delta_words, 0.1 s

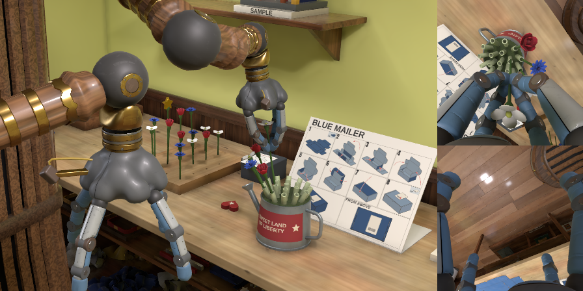R -139 489 854, 0 100 0, 49 0 87, 195, tips 0 -110 179, 109 0 179, 0 109 179, -109 0 179. L 143 527 1491, 20 98 1, -66 14 -74, 0, tips 0 9 179, 10 0 179, 0 -10 180, -11 0 179. Camera 816, 1 34 94, 100 -2 0

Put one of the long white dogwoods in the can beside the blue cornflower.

R right 0 tipaway 0 L right 1 away 2t501491495i491499495m501512493r505501497
